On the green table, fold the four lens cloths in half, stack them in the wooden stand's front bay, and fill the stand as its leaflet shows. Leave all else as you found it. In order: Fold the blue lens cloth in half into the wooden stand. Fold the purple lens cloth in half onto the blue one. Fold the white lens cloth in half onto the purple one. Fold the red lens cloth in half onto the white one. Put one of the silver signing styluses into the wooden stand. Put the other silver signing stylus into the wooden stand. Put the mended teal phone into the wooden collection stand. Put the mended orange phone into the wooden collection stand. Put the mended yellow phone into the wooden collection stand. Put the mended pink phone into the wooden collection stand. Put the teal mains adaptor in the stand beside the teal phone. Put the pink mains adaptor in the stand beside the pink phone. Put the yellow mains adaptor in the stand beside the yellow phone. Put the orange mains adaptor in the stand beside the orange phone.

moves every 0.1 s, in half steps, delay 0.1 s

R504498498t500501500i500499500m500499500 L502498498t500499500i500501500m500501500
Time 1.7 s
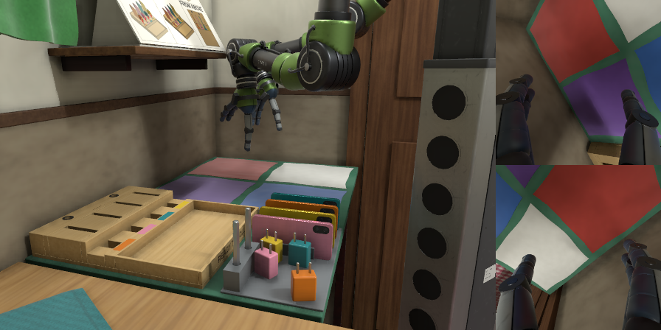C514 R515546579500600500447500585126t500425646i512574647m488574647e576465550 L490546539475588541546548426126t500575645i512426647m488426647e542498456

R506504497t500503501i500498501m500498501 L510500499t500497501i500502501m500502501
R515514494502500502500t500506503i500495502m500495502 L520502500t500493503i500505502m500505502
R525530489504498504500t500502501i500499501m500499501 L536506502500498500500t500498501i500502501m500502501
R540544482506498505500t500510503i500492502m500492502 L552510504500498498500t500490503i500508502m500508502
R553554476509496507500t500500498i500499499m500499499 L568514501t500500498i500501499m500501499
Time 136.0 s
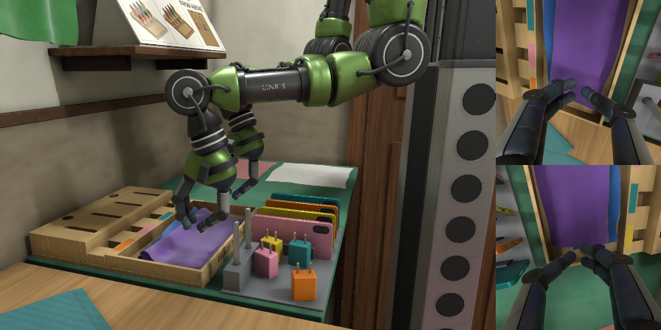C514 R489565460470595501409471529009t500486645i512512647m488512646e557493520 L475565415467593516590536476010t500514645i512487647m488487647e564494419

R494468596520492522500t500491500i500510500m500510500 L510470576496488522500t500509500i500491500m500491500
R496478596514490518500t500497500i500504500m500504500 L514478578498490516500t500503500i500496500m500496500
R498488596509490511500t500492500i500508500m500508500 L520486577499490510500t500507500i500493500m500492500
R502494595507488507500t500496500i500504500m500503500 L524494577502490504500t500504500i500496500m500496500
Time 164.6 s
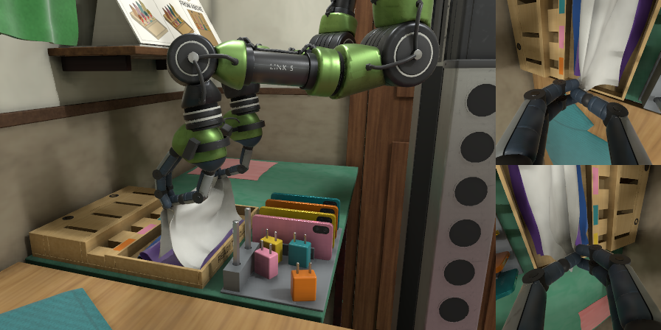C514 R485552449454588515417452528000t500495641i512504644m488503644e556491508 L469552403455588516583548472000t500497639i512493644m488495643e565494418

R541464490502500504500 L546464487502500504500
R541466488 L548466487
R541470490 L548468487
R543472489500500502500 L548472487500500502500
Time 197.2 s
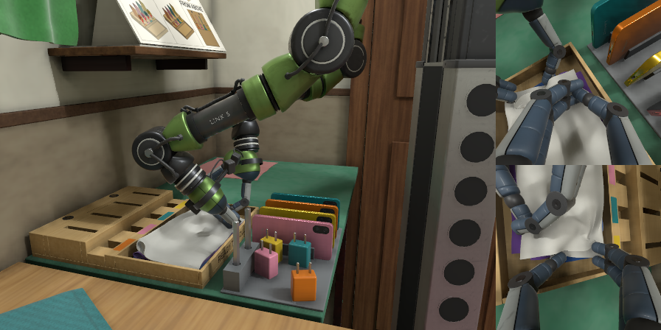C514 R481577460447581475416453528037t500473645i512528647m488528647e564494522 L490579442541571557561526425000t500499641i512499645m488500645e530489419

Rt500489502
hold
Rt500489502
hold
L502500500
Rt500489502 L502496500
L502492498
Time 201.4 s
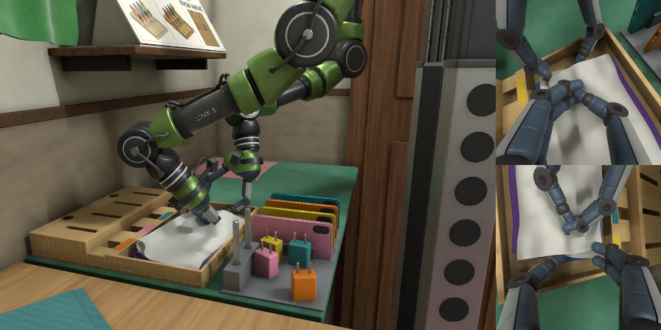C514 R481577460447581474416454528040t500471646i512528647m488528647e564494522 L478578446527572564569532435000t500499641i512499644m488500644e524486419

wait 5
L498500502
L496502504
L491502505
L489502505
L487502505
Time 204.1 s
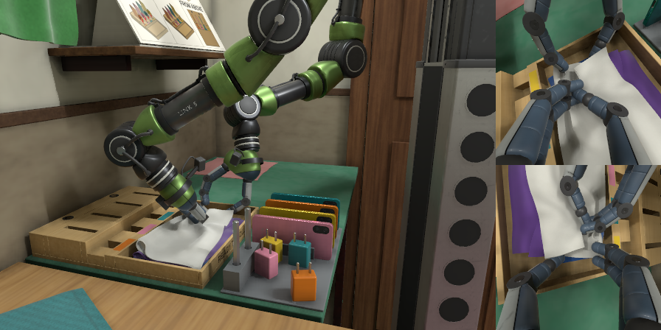C514 R481577460447581474416454528040t500471645i512528647m488528647e564494522 L471578448527572564569532435000t500499641i512499644m488501644e513481420

L500484496
L501480494500498502500
L501476490500494504500
L504474484497490508500
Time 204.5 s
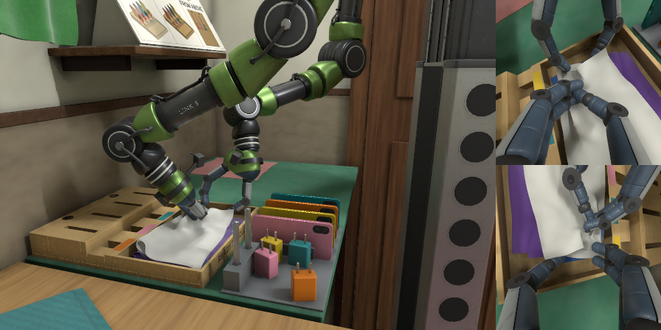C514 R481577460447581474416454528040t500470645i512528647m488528647e564494522 L471575448526572564569532435000t500499641i512499644m488501644e517483420

L504470478493482511500
L507470471488474517500
L510470465486468521500
Rt500490502 L510472461485464523500t500488494i500512494m500511494
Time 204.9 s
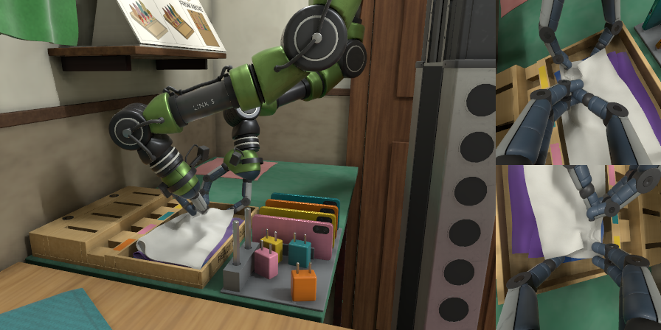C514 R481577459447581474416454528040t500471645i512528647m488528647e565494522 L471571443512577562574535442000t500499641i512499644m488501644e532489418

L508476461486466521500t500494497i500507497m500506497
L504480460486468519500t500500501i500502499m500501499
R504508502 L500484460484470516500t500506502i500497501m500497501
L498488460482470514500
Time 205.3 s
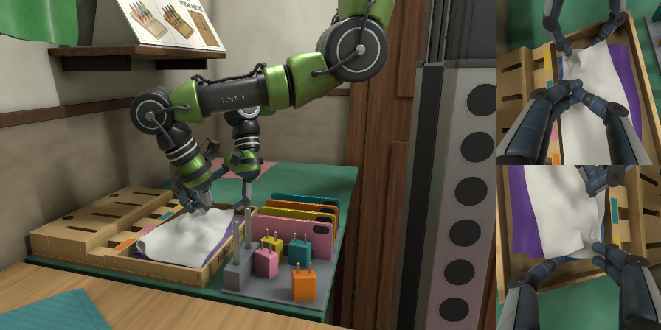C514 R481577459447581474416454528040t500471646i512528647m488528647e564494522 L471568437492583556579539453000t500500642i512497646m488498645e545493417

L497490457482472514500m500498501
L497492457481472512500t500505502
L496494459481474512500
L494494461481476508500m500498501
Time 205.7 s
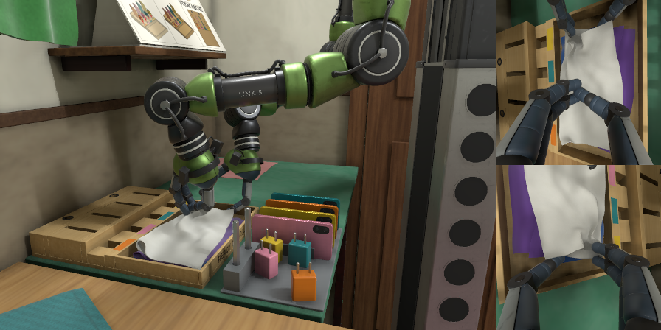C514 R481577459447581474416454528040t500471646i512528647m488528647e564494522 L470566429478587545583540462000t500502642i512496646m488498646e552494417

L495496467485482506500i500498501
L495498475487486505500
L498498486t500505501
Lm500497500
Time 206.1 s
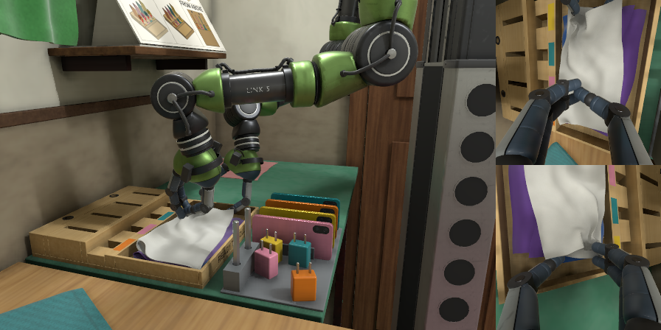C514 R481577459447581474416454528040t500471646i512528647m488528647e564494522 L469566425472589536585540466000t500502642i512496646m488498646e554494417

Li500499500
Lm500497501
L502500500m500497501
Lm500499501
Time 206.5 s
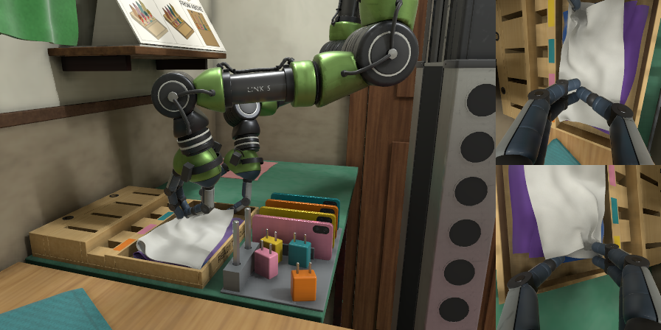C514 R481577459447581474416454528040t500471646i512528647m488528647e564494522 L469566424472589535585540467000t500506643i512495646m488495646e554494417

Rt500489501 Lt500491496i500508496m500508496
Lt500481490i500516492m500516492
R506506505 L502498500t500483491i500514493m500515492
R505504509 L502496502t500491496i500508496m500508496
R507498513t500490501 L504494502t500495497i500506497m500505497
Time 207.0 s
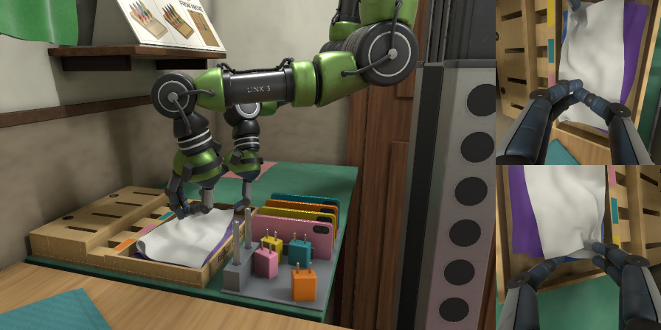C514 R481577460447581474416454528040t500470645i512528647m488528647e565494522 L469566424472589535585540467000t500501641i512498645m488498645e554494417

R508492515 L503490506500498500500t500502501i500499500m500498500
R510480519506498501500t500490501i500502500m500502500 L505486511500492502500t500513503i500489502m500488502
R512466521510496501500t500493501 L508480517502486502500t500516503i500486502m500486502
R509456525516492502500t500495500i500503500m500503500 L512478523502480502500t500516503i500486502m500486502
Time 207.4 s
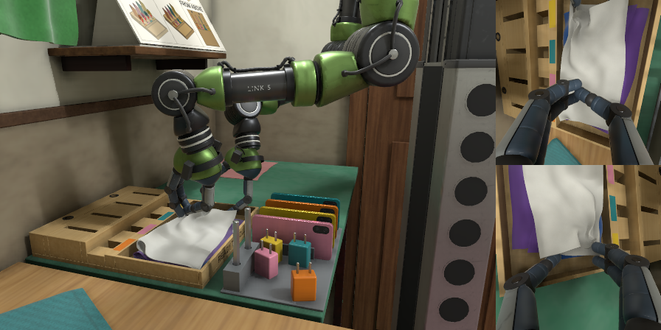C514 R482575462447581475416453527050t500461646i512528647m488529647e567494523 L469565425471589534586540469000t500507643i512493646m488492646e556494417

R511456531520490500500t500505499 L515478532502476502500t500511502i500490501m500490501
R511460545524488501500t500503498i500497499m500496499 L523478547502472504500t500509501i500491500m500491500
R513462564526486499500t500503499i500502500m500502500 L532478560502470504500m500493500
R513466582528484499500t500502500i500504500m500504500 L542478575502468504500t500508500i500492499m500492499
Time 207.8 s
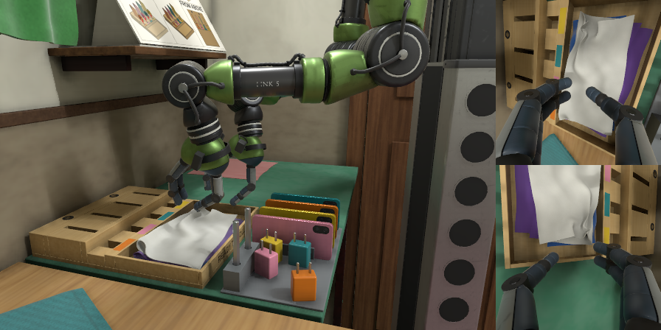C514 R484568468448584481414451517049t500463645i512529647m488529647e570494525 L471561431465588531589542481026t500522645i512480647m488479647e563494417

R516468598530484499500 L551478586501466506500i500494500m500494500
R517474606528484501500t500501500i500505500m500505500 L558482593499466506500t500507500i500492500m500492500
R518480609524482501500t500499500 L560486593499468506500
R519488607518482502500t500498500i500503500m500503500 L561492591497470506500t500506500i500493500m500493500
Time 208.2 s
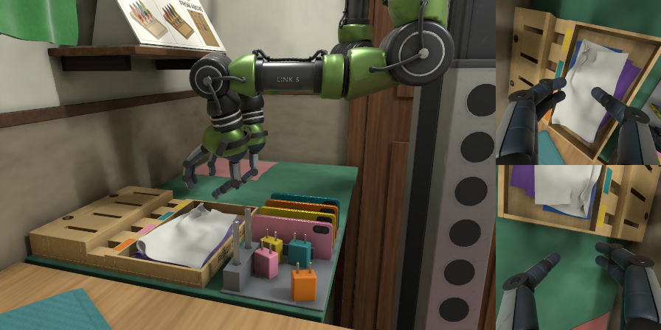C514 R486563483450586489414450501052t500464646i512534647m488534647e576494528 L479558444457587523589545498041t500530645i512472647m488471647e573493415

R517492604514484502500 L559496587497472506500m500496500
R517496600510486501500t500497500i500503500m500503500 L559500585495474506500t500505501i500494500m500495500
R518496598506486501500t500498500m500502500 L560504581492474503500i500496500
R520498597506488501500t500498500i500503500m500503500 L562506579488476503500t500505501i500495500m500495500
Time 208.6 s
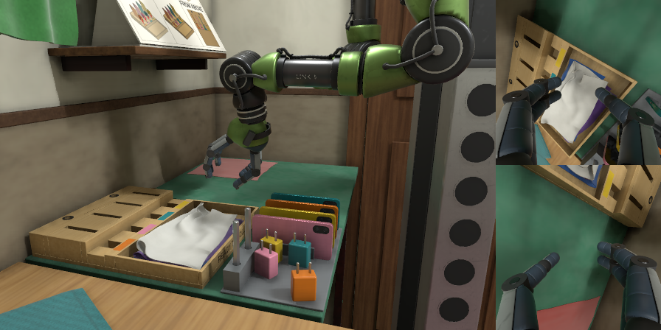C514 R488562500450586491414450489058t500462646i512537647m488537647e583494530 L488557458451586513587548510053t500535645i512466647m488466647e576493409

R519498599504488500500m500502500 L564508579484476500500t500503500
R520500595504490500500t500498500i500502500m500502500 L562510575484478500500t500504500i500496500m500496500
R519498587504490500500 L559512571484480498500
R516500572 L550512558486482498500
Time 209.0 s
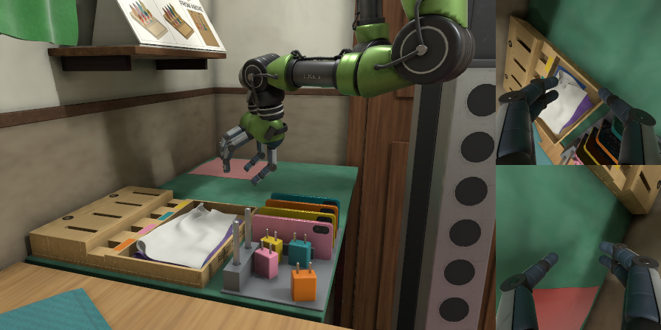C514 R491562515451586489415450482061t500460646i512539647m488539647e589493529 L498559470450586498585550518061t500540646i512462647m488462647e570493408

R512498558502496500500t500499500i500501500m500501500 L541510545488486499500
R510500539502498500500 L529508529492492499500
L518504516
L509502507498498498500
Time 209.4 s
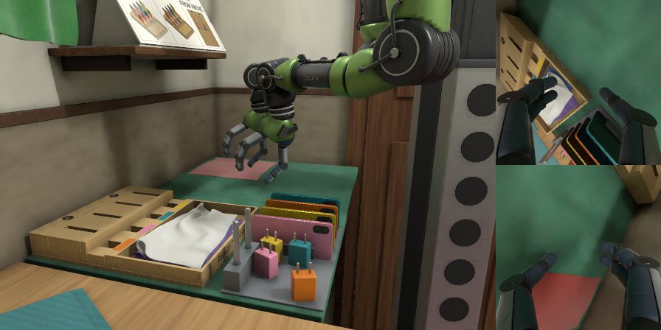C514 R493562525451587488416450480063t500459646i512540647m488540647e591492527 L504561477451586489584551520063t500541646i512461647m488461647e566494410

R502498502 L504500502
hold
L500500498500500500500
hold
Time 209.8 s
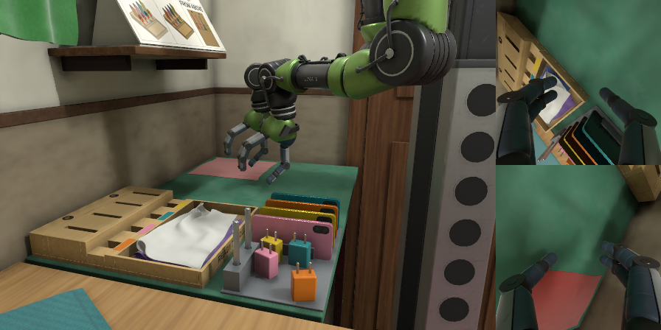C514 R493562525451587488416450479063t500459646i512540647m488540647e591492527 L505561478451587488584550521063t500541646i512461647m488461647e566494411

hold
R500500498
R500500496 L500500498
hold
hold
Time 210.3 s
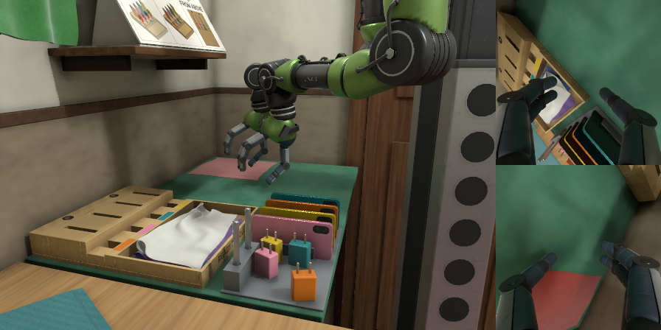C514 R493562525451587488416450479063t500459646i512540647m488540647e591492527 L504561478451586488584550521063t500541646i512461647m488461647e566494410

hold
hold
B502498493
B506496480
B510493466
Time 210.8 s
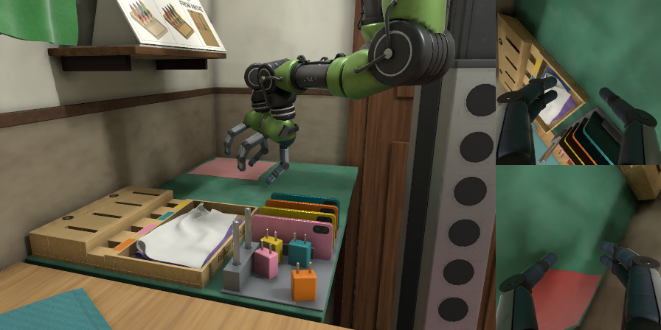C514 R494562528451587490415450481063t500459646i512540647m488540647e591492528 L504561480451586489584550518063t500541646i512461647m488461647e564494412

B513489454
B516486444
B518485435
B519484429
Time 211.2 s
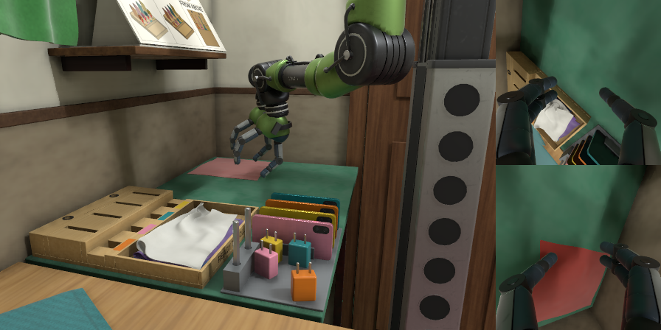C514 R499562549450587498413450496063t500459646i512540647m488540647e595492533 L501561500450586497586550504063t500541646i512461647m488461647e548494423

B520483427
B520483427
B519484430
B518485436
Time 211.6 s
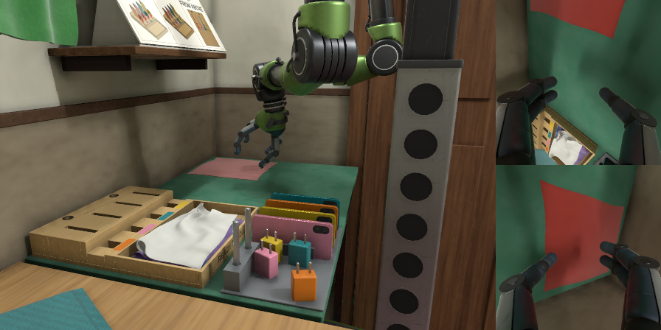C514 R511562575451587509415450515063t500459646i512540647m488540647e601492538 L502561527450586508585550485063t500541646i512461647m488461647e532494441

B516487444
B513490454
B509493467
B505496481
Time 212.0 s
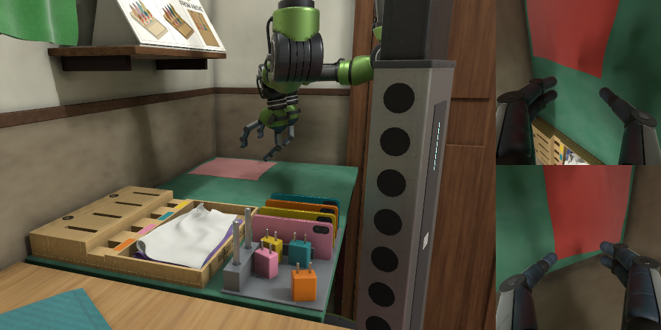C514 R521562591453587515418450527063t500459646i512540647m488540647e606492541 L506561545452586515582550473063t500541646i512461647m488461647e523494455

hold
hold
hold
hold
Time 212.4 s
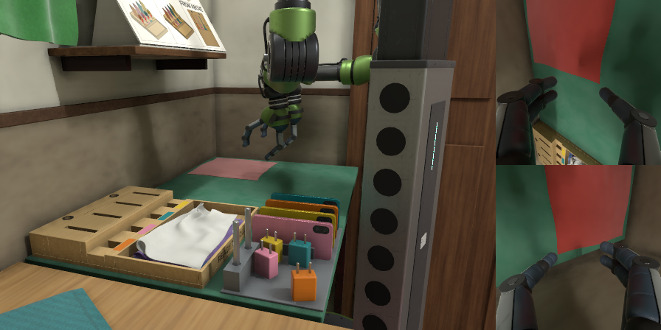C514 R523562591453587516418450528063t500459646i512540647m488540647e606492541 L507561545452586516582550472063t500541646i512461647m488461647e522494456

R500500502
hold
hold
hold
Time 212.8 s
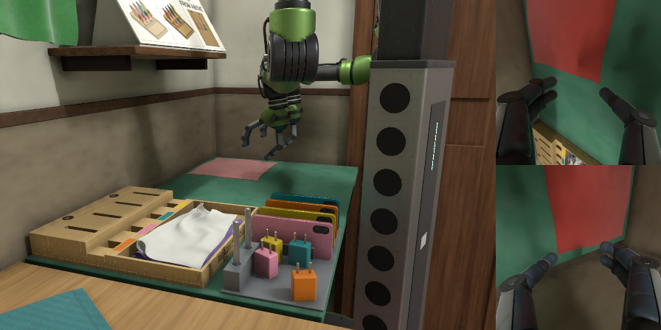C514 R522562592453587516418450528063t500459646i512540647m488540647e606493541 L506561546452586516582550472063t500541646i512461647m488461647e522494456

hold
R500502498 L500502498
R500512498e500514500 L500514498e500514500
R500528498e500528500 L500528498e500528500
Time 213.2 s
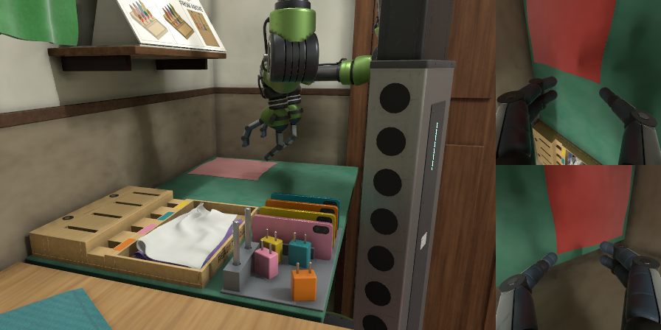C514 R522562592453587516418450528063t500459646i512540647m488540647e606493541 L506561546452586516582550472063t500541646i512461647m488461647e522494456

R502536498e500540500 L502536498e500540500
R502534498e500536500 L502532498e500536500
hold
hold
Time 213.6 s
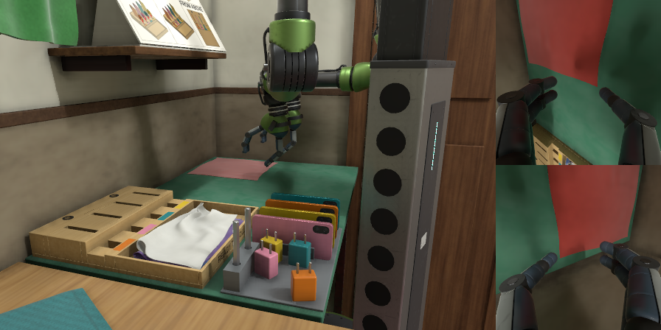C514 R522568591453587516418450528063t500459646i512540647m488540647e606498541 L506567546452586516582550472063t500541646i512461647m488461647e522500456

hold
hold
R489502505498500496500 L489504505498500496500
R477504510497500494500 L477508512499500492500
R460508518495500487500 L459512522496500485500
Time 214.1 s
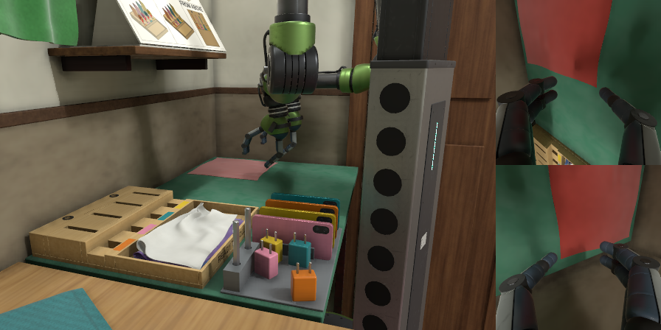C514 R522568592454587516417451528063t500459646i512540647m488540647e604499542 L506567546453587516582549472063t500541646i512461647m488461647e523500457

R447512524494500481500 L447516528494500481500
R434516529492500477500 L436520535492500477500
R428518532491500473500 L430522537493500475500
R430518531491500473500 L430524535491500475500
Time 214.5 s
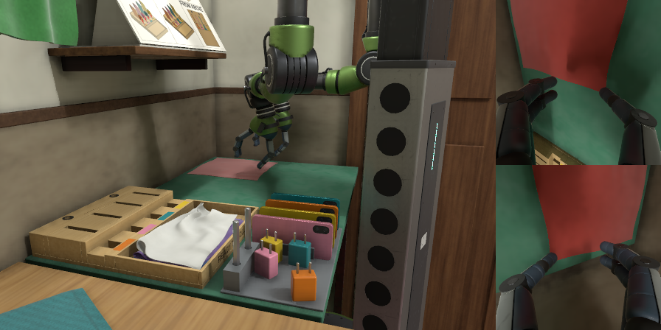C514 R513571596463592513413460530063t500459646i512540647m488540647e590500551 L497570551463592512587539471063t500541646i512461647m488461647e521500467

R435518527491500473500 L436522531491500473500
R443518524491500475500 L443522526491500475500
R449518521493500475500 L449520521493500475500
R456518519493500475500 L454520517493500475500
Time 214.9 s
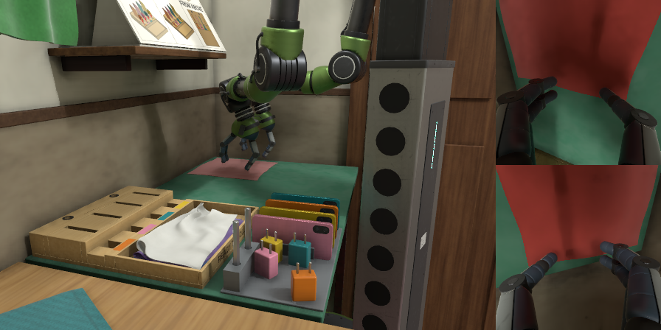C514 R503574600477597508408476531063t500459646i512540647m488540647e572498561 L487575556477597508592524469063t500541646i512461647m488461647e515499480

R460518516492498477500 L460518516492498477500
R466518512492500479500 L466518512492498479500
R475516509494500481500 L475518509494500481500
R481516506496500483500 L481516506496500483500
